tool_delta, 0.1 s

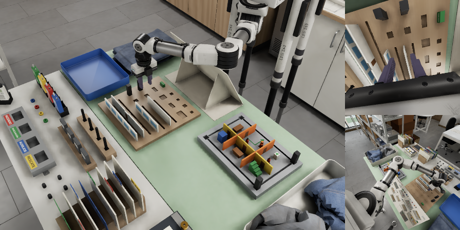R -127 995 1183, 0 100 1, 81 0 59, 37. Base. Camera 1138, 0 71 70, 100 0 0

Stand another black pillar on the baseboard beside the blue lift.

R554483505501500500500 B500500500
